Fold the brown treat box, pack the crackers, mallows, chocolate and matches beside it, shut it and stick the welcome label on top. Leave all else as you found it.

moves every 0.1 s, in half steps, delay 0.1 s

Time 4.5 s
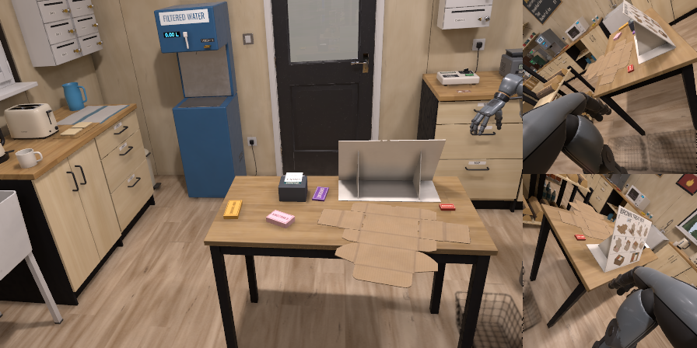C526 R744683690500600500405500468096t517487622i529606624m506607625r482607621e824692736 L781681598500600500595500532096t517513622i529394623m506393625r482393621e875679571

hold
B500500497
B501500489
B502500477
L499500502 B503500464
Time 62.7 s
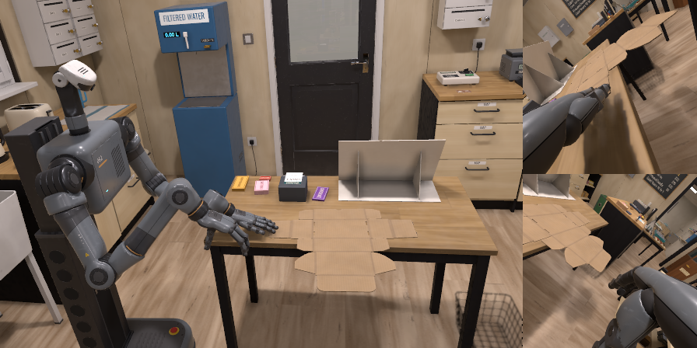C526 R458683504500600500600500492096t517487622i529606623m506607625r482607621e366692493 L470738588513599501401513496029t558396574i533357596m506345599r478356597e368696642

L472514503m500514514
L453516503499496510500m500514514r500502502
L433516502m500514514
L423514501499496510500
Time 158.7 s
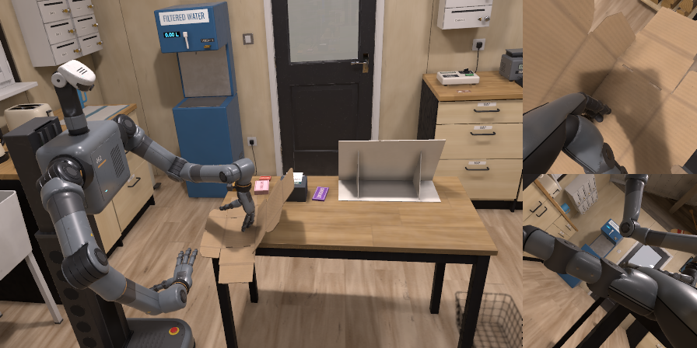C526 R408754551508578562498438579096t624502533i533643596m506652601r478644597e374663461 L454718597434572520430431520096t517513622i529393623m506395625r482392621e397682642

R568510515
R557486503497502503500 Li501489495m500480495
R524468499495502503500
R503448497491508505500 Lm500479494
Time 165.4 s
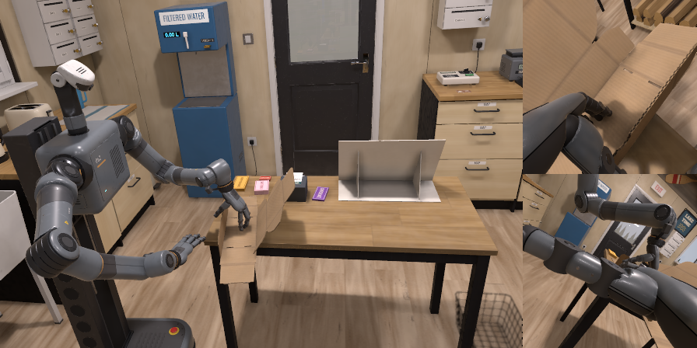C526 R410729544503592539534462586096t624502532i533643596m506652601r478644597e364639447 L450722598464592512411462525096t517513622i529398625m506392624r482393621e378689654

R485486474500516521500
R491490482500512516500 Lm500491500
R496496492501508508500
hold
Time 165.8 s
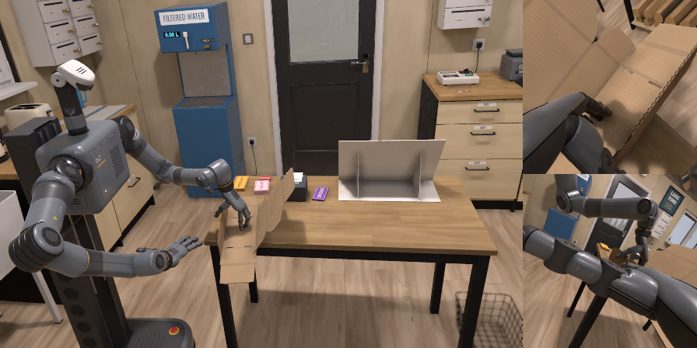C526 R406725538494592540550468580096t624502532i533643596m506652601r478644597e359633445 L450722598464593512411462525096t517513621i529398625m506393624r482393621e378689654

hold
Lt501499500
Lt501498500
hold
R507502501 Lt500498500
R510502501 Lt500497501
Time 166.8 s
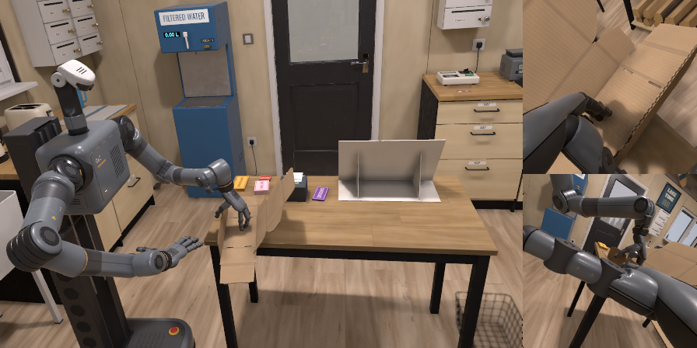C526 R406725538494591540552468579096t624502532i533643596m506652601r478644597e358633445 L450722598464593512411462525096t518510622i529397625m506393624r482393621e378689654

Lt499499500
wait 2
Rt498495509i500497504m500499501
Rt485486539i498487513m500490509r500496504
Rt461480564i497477520m500480516r501488511
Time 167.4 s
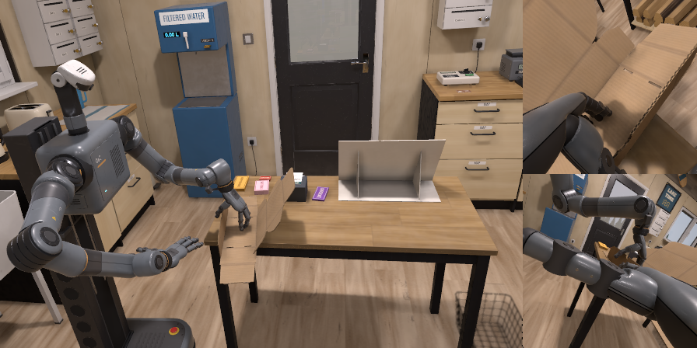C526 R406725538494591540552468579096t623500537i533642598m506652602r478644597e358633445 L450722598464593512411462525096t517509622i529397625m506393624r482393621e378689654

Rt433484571i496469522m500464520r503473520
Rt409498554i498478514m500470515r503476517
Ri498485508m500478508r502476512 Lt500499500
Ri499493503m500487502r501485506
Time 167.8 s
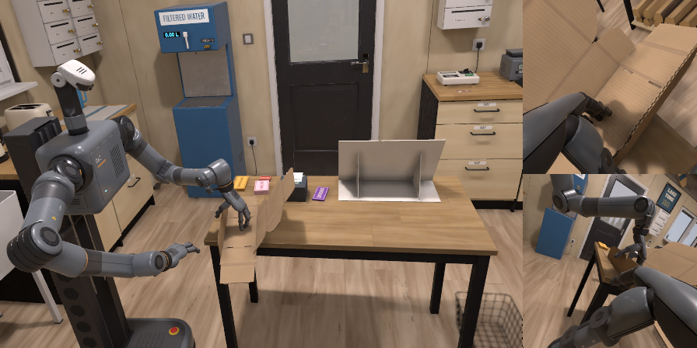C526 R406725538494591540552468579096t560480612i530613620m506620622r481622615e358633445 L450722598464593512411462525096t517509622i529397625m506393624r482393621e378689654

Rr501491503
Rt494502501m500496500
hold
hold
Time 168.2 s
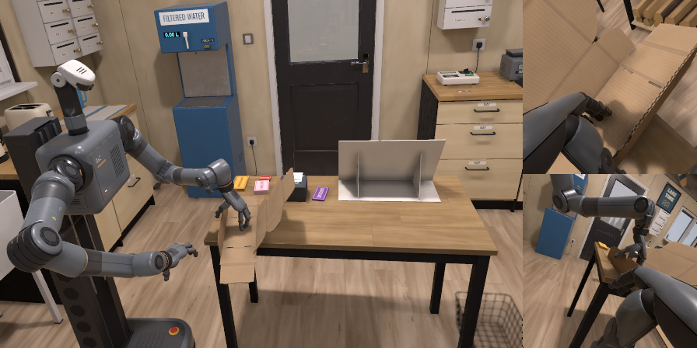C526 R406725538494591540552468579096t519487622i529606623m506607624r482607621e358633445 L450722598464593512411462525096t517509622i529397624m506393624r482393621e378689654

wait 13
Lm500490500
hold
hold
hold
hold
hold
hold
hold
Lt501500500
Lm500490499
hold
hold
hold
Lt499499500
hold
hold
hold
hold
hold
hold
hold
hold
hold
hold
Lm500491500
hold
hold
hold
hold
hold
hold
hold
hold
hold
hold
hold
Lt499500500
hold
hold
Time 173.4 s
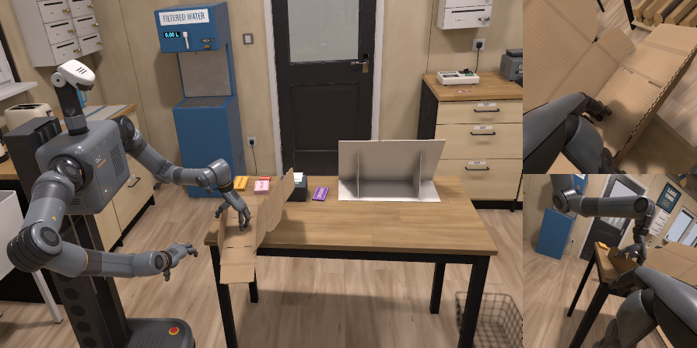C526 R406725538494591540552468579096t517487622i529606623m506607624r482607621e358633445 L450722598464593512411462525096t517509622i529396624m506393624r482393621e378689654

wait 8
R523498501504506508500t500506501i500499500m500499500r500498500
R538496501509512518500t500512501i499494501m500493500r501493500
R550496500512518523500t500517501i499489501m500488500r501488500
R555494499514520524500t499514501i499485501m500488500r501488500 Lt500499500
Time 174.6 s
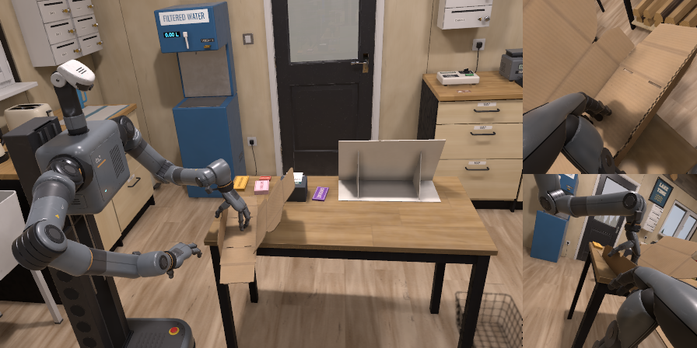C526 R410724538489589545559470575091t517496623i529602624m506603624r482603621e361632445 L450722598464593512411462525096t517509622i529396624m506393624r482393621e378689654

R557494501514522524500t499513500i499487500m500488500r501488500
R557494501514522524500t500506500i499488500m500488500r501488500
R557494501514520524500t500504500i500495500m500489500r501494500
R558494499514520524500t500502500i500495500m500495500r500495500e534496513
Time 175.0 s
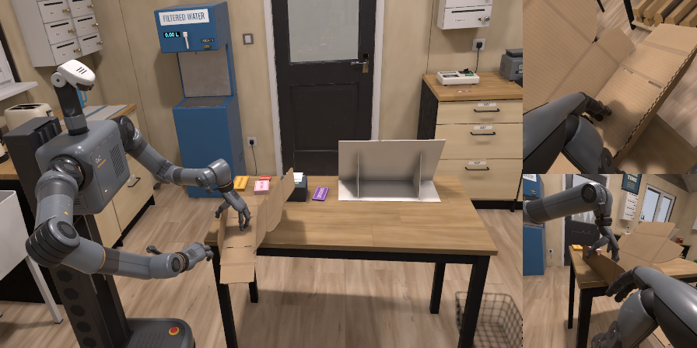C526 R421722539481581556575475561061t517509623i527586625m506588624r484587621e368632447 L450722598464593512411462525096t517508622i529396624m506393624r482393621e378689654

R557496501514522524500i500499500m500501500r500497500e535494514
R557496501514522524500t500507500i500496500m500501500e533498514
R556494502514522524500t500501500i500499500m500499500r500498500e522504511
R553496505514522524500t500505500i500496500m500496500
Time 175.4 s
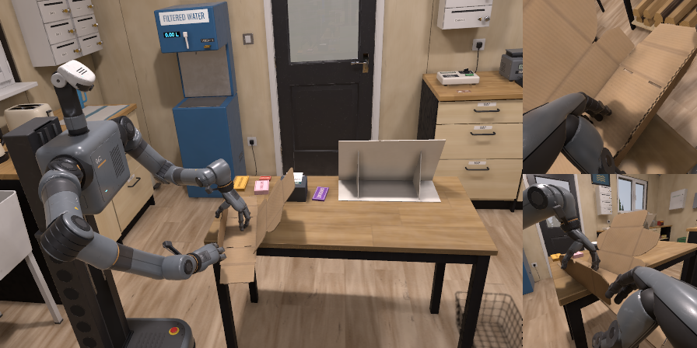C526 R433720539477571567588485546055t517513624i527582625m506585624r484584621e376631450 L450722598464593512411462525096t517508622i529396624m506393624r482393621e378689654

R547500516513526522500t500497500i500501500m500497500
R539504528513528516500i500501500m500499500
R528506532511526512500 Lt500500501
R520508535511522509500
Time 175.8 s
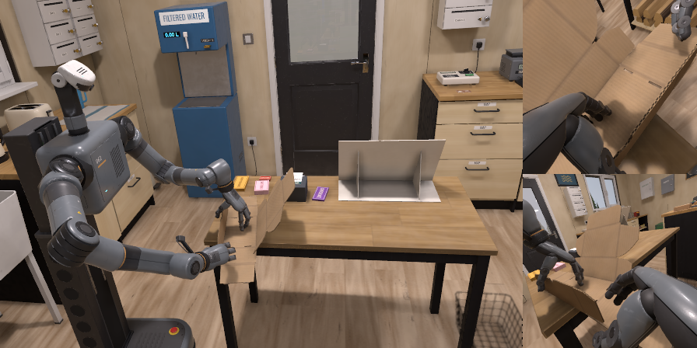C526 R441719544481560578596495527054t517512624i527582625m506582625r484583621e377637452 L450722598464593512411462525096t517508622i529396624m506393624r482393621e378689654

R517508535509520508500
R525506536506522508500e412640528 Lt501499500m500490500
R534506534505524507500e418642551
R549506523503518503500e467590548
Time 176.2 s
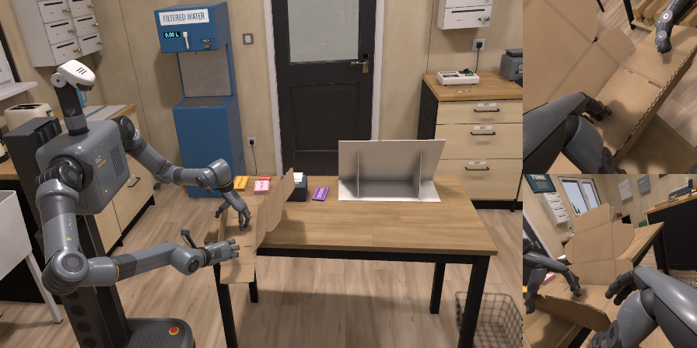C526 R445720552490554584599500512055t517511624i527583625m506583625r484583621e364660454 L450722598464593512411462525096t518509622i529396624m506393625r482393621e378689654

R559504513e520532529 L492538506
R563502518e543510523
R557502529e542514530 Lt499501500m500491499
R543504539t501503500e530524536 Lt499504500
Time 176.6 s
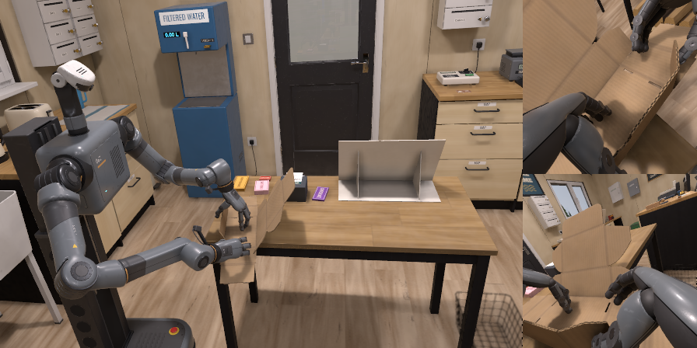C526 R455720556495553585600500507058t516509624i527583625m506583625r484583621e364671462 L450722598464593512411462525096t518509622i529396624m506393625r482393621e378689654

R532504545e518532538
R518504544500502500500e505536538
R507504542t501504500
R492504540
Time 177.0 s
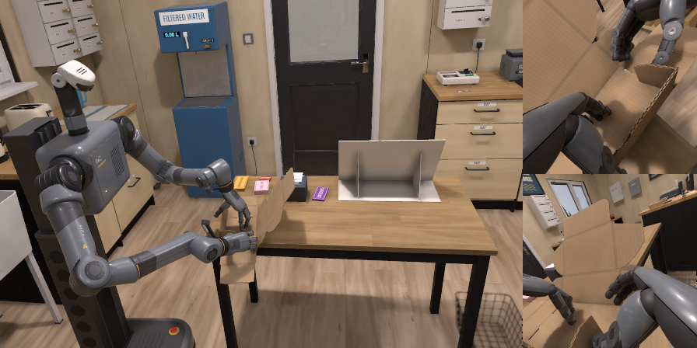C526 R460720565495553585600500507056t516510623i527583625m506583625r484583621e369676469 L450722598464593512411462525096t517513622i529396624m506393624r482393621e378689654

R485504537
R485506527
R491504514
R500508479 Lt499499500
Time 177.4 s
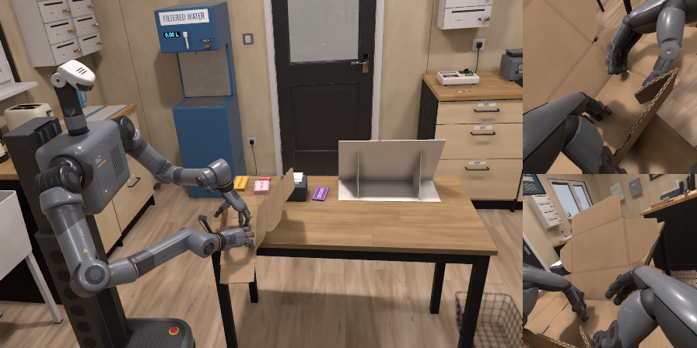C526 R457720572495553585600499506053t517514623i527583625m506583625r484583621e366683475 L450722598464593512411462525096t517513622i529396624m506393624r482393621e378689654

R510510441t500498500
R515508413t500497500
R514504408
R514502415
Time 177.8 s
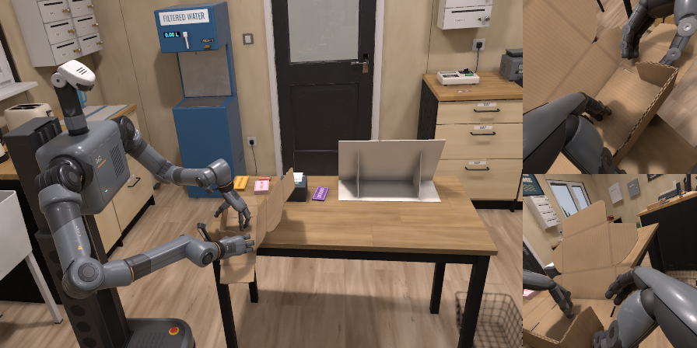C526 R458721561495553585600499506054t517513623i527583625m506583625r484583621e366675466 L450722598464593512411462525096t517513622i529396624m506393624r482393621e378689654

R517500423 Lt500499500
R534498437500502500500e574378473 Lt500498500
R569500461499506502500e576424509 Lm500491500
R592502493500506503500 Lt500498500
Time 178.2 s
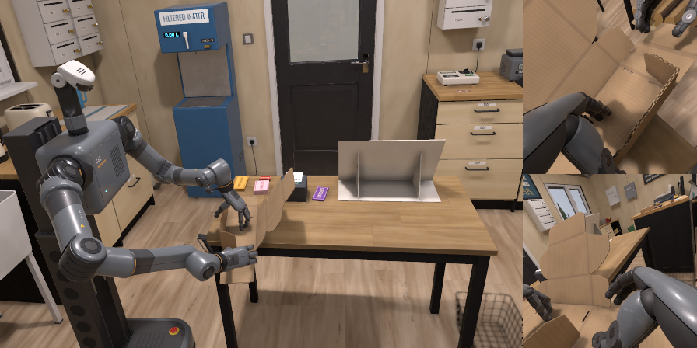C526 R463720542497553585600499504055t517511623i527583625m506583625r484583621e377652456 L450722598464593512411462525096t517512622i529396624m506393624r482393621e378689654

R598504514500508503500
R580504533499506502500 Lt500498500
R539508556 Lt501497500
R498506556
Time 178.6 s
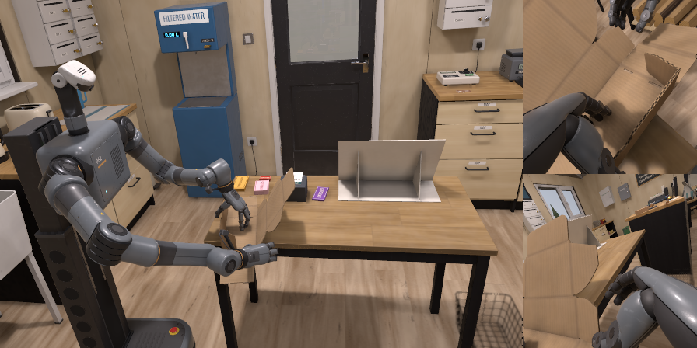C526 R479720545500553585600500500055t517511623i527583625m506583625r484583621e391648465 L450722598464593512411462525096t517510622i529396624m506393624r482393621e378689654

R466506529499498502500
R451506503500494500500
R446504502500490500500 Lm500490500
R448506509500488500500i500499500
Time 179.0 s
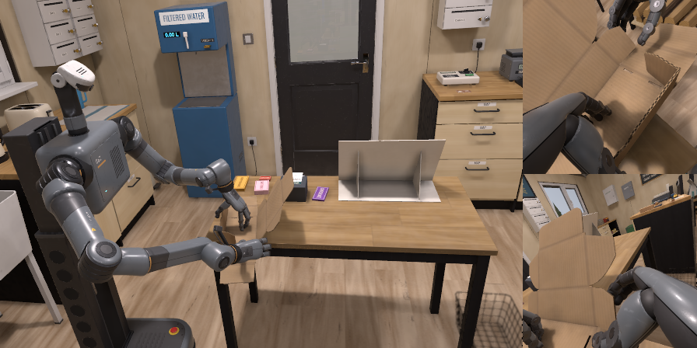C526 R471720552497553585600500503056t517511623i527584625m506583625r484583621e382661465 L450722598464593512411462525096t518508621i529396624m506393624r482393621e378689654

R452504517500484500500
R458504525500482500500i500498500
R472504531500482503500i500498500
R483504536500482503500i500497500
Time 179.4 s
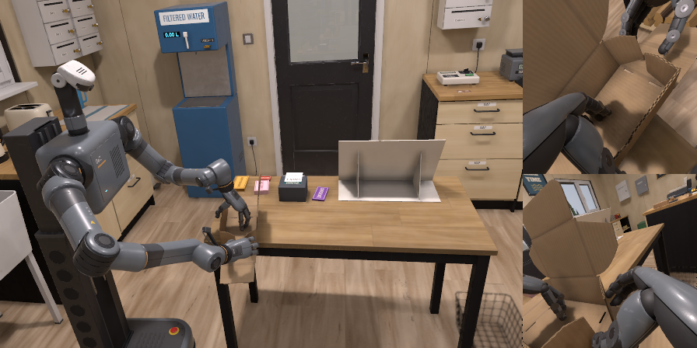C526 R462720554490553584599499513056t517511623i527584625m506583625r484583621e384652461 L450722598464593512411462525096t518508621i529396624m506393625r482393621e378689654

R496502533499486502500 Lt499500501
R499504526499490502500
hold
R502504486504500501500
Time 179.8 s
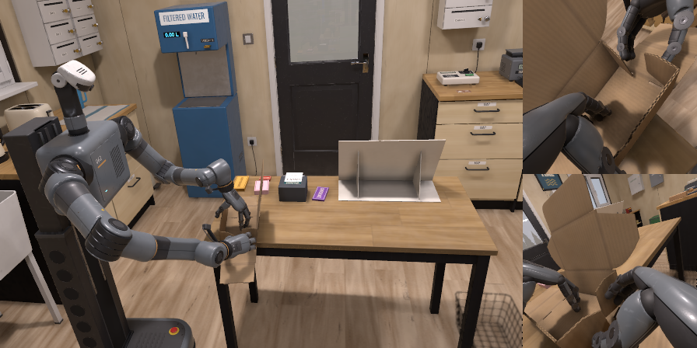C526 R458720561480553582597500523054t517511623i527581625m506583625r484583621e392645465 L450722598464593512411462525096t517509622i529396624m506393625r482393621e378689654

R496504442512508502500 Lt500499500
R482506422517516504500
R459512434520522504500i500501500
R438514459520526501500e419528456
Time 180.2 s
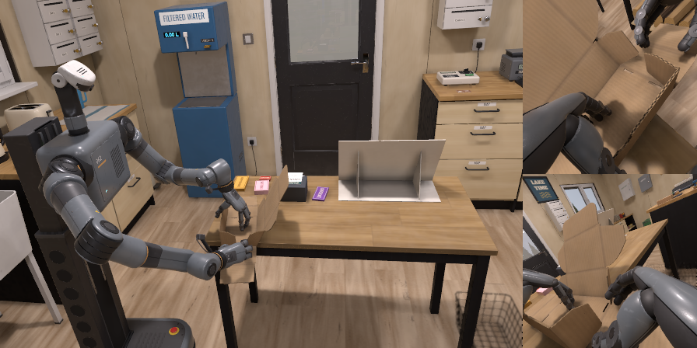C526 R454720549487545589599499515054t517511623i527581625m506583625r484583621e388643460 L450722598464593512411462525096t517509622i529396624m506393625r482393621e378689654

R424516481518528500500e419528463
R421514494516528500500i500501500e427526473
R420516499516528500500e437524482
R428516499516526500500e449520489
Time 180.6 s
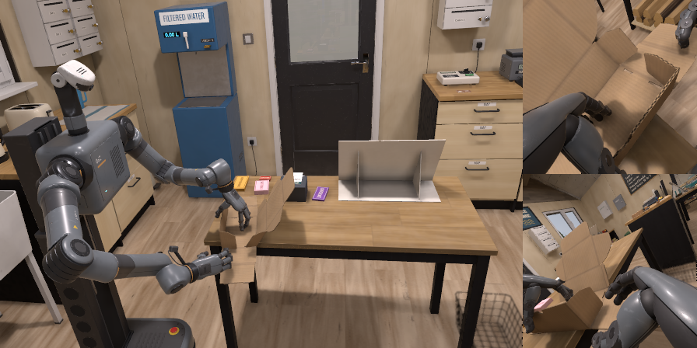C526 R438722545507532594600498493055t517511623i527582625m506583625r484583621e370648452 L450722598464593512411462525096t517509622i529396624m506393625r482393621e378689654

R440514500513522500500e461518494
R460510501509514502500
R485506503504506501500 Lm500489499
hold
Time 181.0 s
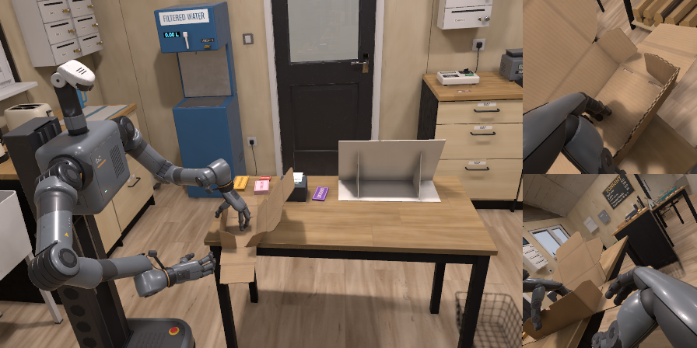C526 R426723544521524595598500478055t517511623i527582625m506583625r484583621e361652450 L450722598464593512411462525096t517509622i529396624m506393625r482393621e378689654

hold
hold
hold
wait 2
Lm500490499
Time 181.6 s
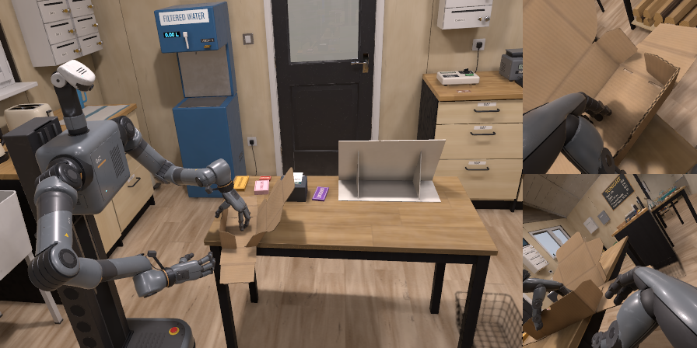C526 R426723544521524595598499478055t517511623i527582625m506583625r484583621e361652450 L450722598464593512411462525096t517509622i529396624m506393625r482393621e378689654

hold
hold
hold
hold
hold
hold
hold
Lt501499500
hold
Lm500490500
hold
hold
hold
Lt499500500
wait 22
Lm500489499
hold
hold
hold
hold
hold
hold
hold
R504504501e486508498
Re464520499
Re453526500
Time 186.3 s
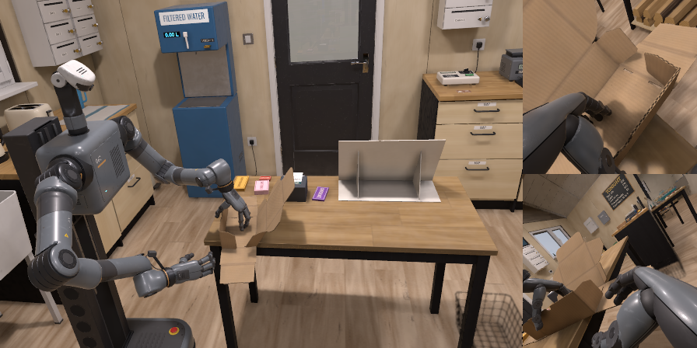C526 R426723545521524595598499479055t517511623i527582625m506583625r484583621e360653450 L450722598464593512411462525096t517509622i529396624m506393624r482393621e378689654

Re449526502
R506504499e448528506
Re447530508 Lm500490499
Re446532512
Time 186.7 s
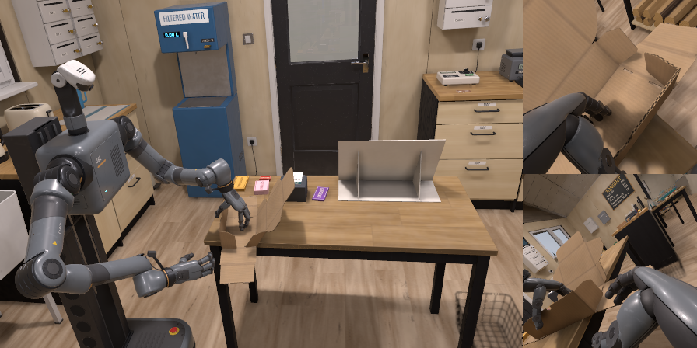C526 R426723545521524595598499479055t517511623i527582625m506583625r484583621e349659450 L450722598464593512411462525096t517509622i529396624m506393624r482393621e378689654

Re445534516
R506504499e448532519
R504504498e462522515
hold
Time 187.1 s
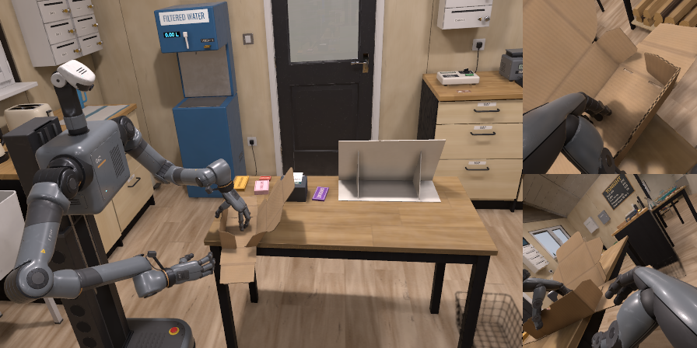C526 R426723545521524595598499479055t517511623i527582625m506583625r484583621e338666454 L450722598464593512411462525096t517509622i529396624m506393624r482393621e378689654

Lm500490500
hold
R506504502499500502500
hold
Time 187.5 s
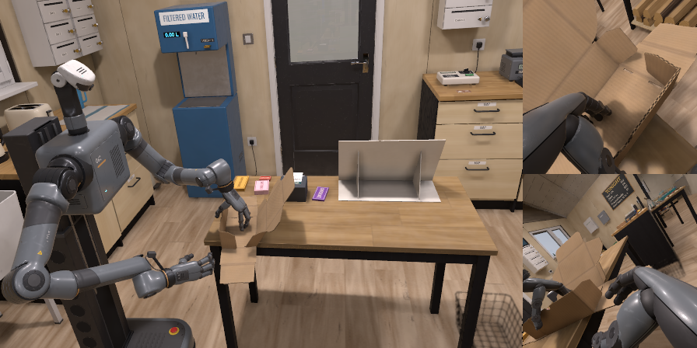C526 R426723544521524595598499479055t517511623i527582625m506583625r484583621e336667454 L450722598464593512411462525096t518509622i529396624m506393624r482393621e378689654

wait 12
Lm500490500
hold
R505516504502502501500t500495500i500504500m500504500r500504500
R499554510506506499500t500490500i501510500m500510500r499510500
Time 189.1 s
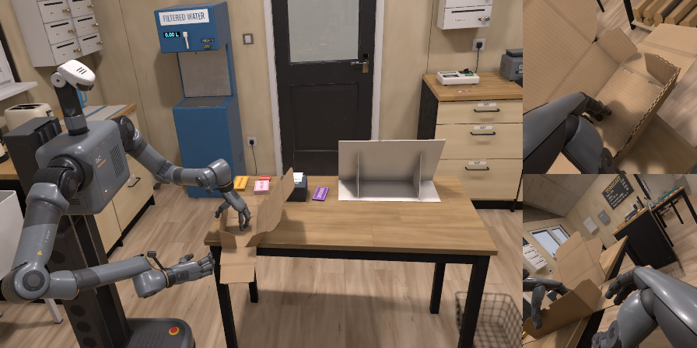C526 R426724544521524595598499479055t517511623i527582625m506583625r484583621e336667455 L450722598464593512411462525096t517509622i529396624m506393624r482393621e378689654

R494582516508506499500t500488500i501512500m500512500r499512500
R493584518508506499500
R503566515507506498500
R524538512
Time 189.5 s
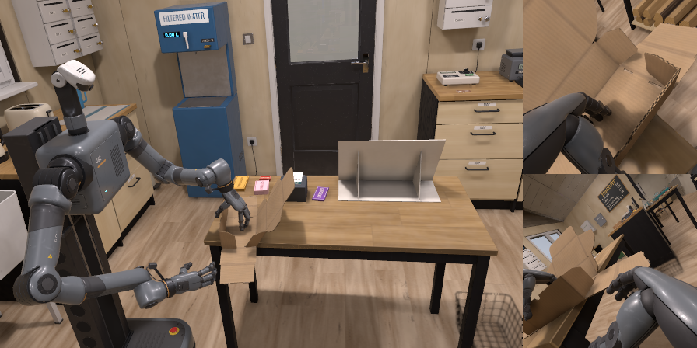C526 R424737547525519595597500475077t517500624i528594625m506594625r483594621e339675460 L450722598464593512411462525096t517509622i529396624m506393625r482393621e378689654

R542512512
R552500512500500503500
R546488510
R527464505
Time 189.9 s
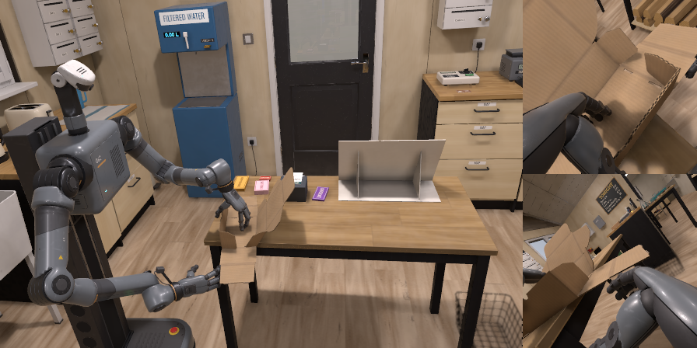C526 R430741550526517595596500474080t517499623i528595625m506595625r483595621e344680465 L450722598464593512411462525096t517509622i529396624m506393625r482393621e378689654

R510448503e477486484
R505448507e473490488
R504454514e470498498
R506458521e468508507
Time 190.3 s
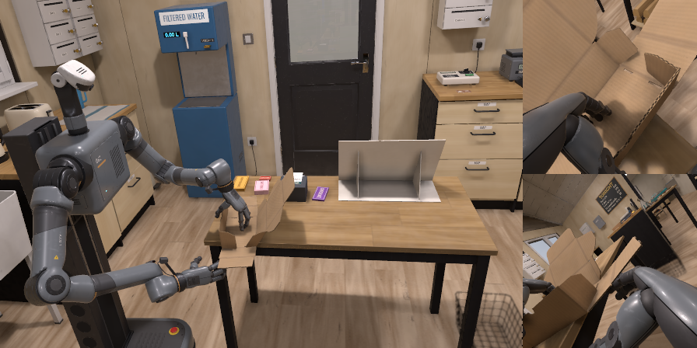C526 R433731551526517595596500473080t517499623i528595625m506595625r483595621e341678463 L450722598464593512411462525096t517509622i529396624m506393625r482393621e378689654

R509460526e478510510
R514464530e500504503
R518470531
R524476528
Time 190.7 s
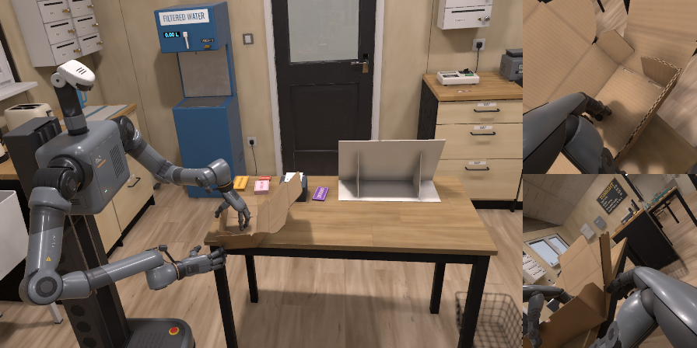C526 R434723556527517595596500473080t517499623i528595625m506595625r483595621e337679464 L450722598464593512411462525096t518509622i529396624m506392625r482393621e378689654

R536484519497494500500
R563494506493480502500
R585502495490470502500
R593506489489466504500 Lm500491499
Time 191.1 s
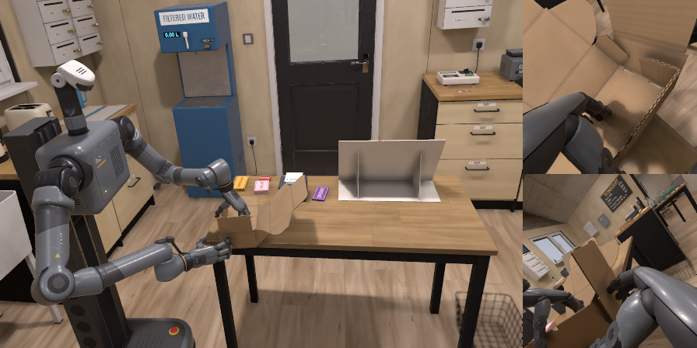C526 R441718559520519596598499479080t517499623i528595625m506595625r483595621e349677462 L450722598464593512411462525096t518509622i529396624m506392625r482393621e378689654

R590508489486466504500e560518537
R590508489486468504500e579506537
R590508489487468503500e592498543
R589510491489466504500
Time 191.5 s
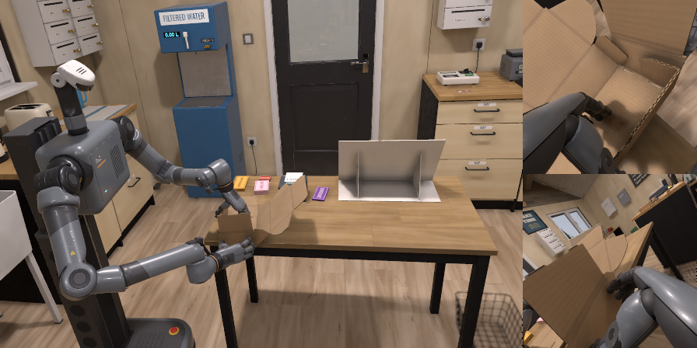C526 R459719557496528596600500504080t517499623i528594625m506595625r483595621e362680470 L450722598464593512411462525096t517509622i529396624m506392624r482393621e378689654

R586508494489468504500
R580508494487470503500
R572508495487474503500
R548506508492484504500
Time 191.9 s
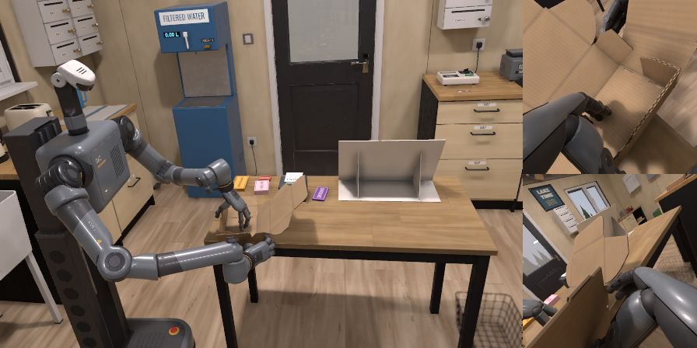C526 R476720555472535590596503529081t517498623i528595625m506595625r483595621e385676484 L450722598464593512411462525096t517509622i529396624m506393624r482393621e378689654

R521506525
R509504536
R505502541i500505499
R503504534
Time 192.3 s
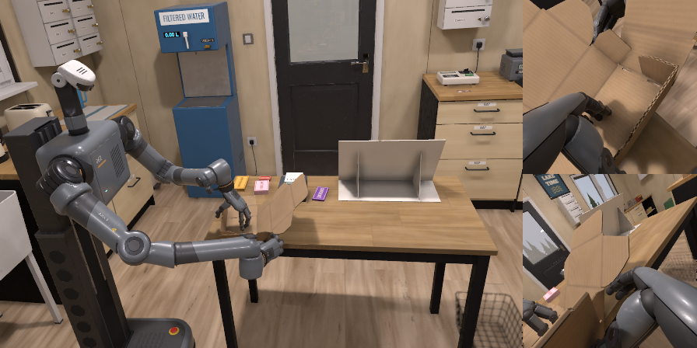C526 R481720558465537586593505536080t517498623i528593625m506595625r483595621e395672493 L450722598464593512411462524096t518509622i529396624m506392624r482393621e378689654

R496508523i500502500
R481506513497500500500t500502501i500501500 Lm500493500
R465502507496500499500 Lm500493500
R456500505496502499500t501501501 Lm500493501
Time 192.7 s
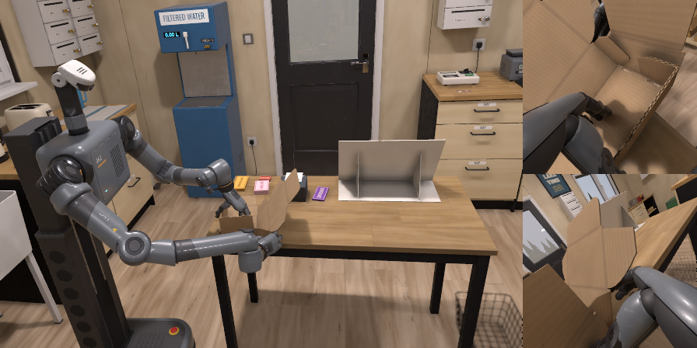C526 R480720564465538585593505536081t516498623i528597624m506595625r483595621e393674492 L450722598464593512411462524096t518509622i529396624m506392624r482393621e378689654

R452500504496502499500i500499500
R451500506t502500500
R452500507496500502500i500496501m500499500r500496500
R468504510t501504500i499493501m500498500r501494500
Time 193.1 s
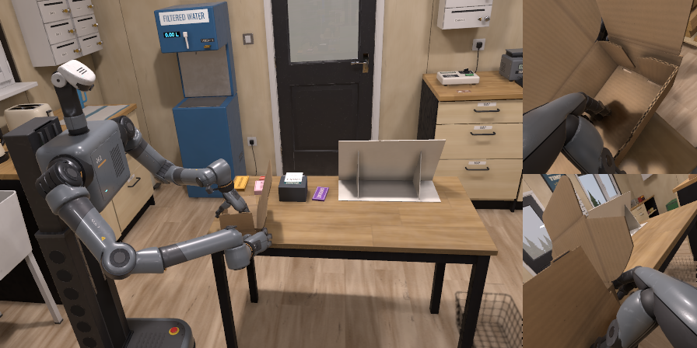C526 R469718564466541584593504536081t516500624i528598624m506595625r483595621e384676482 L450722598464593512411462524096t518509622i529396624m506392624r482393621e378689654

R486506514499500502500t501505500m500497500 Lm500493501
R493508518t501504501m500497500r500499500 Lt499499500
R495508519t501502501i500495501m500498500r500499500
R493508518t501501501i500497501
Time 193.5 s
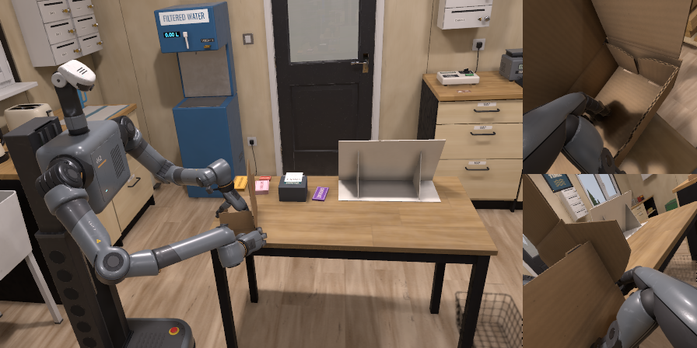C526 R466718565466543584594505535079t516500624i528596624m506595624r483592621e381676479 L451722598464593512411462524096t517509622i529396624m506394625r482393621e378689654

R493508515t501500500m500499500
Rt501502500i500496501
Rt501505500i500494501m500497500r500498500
hold
Rt501504501m500498501 Lt500500501
Rt501502501i500495501
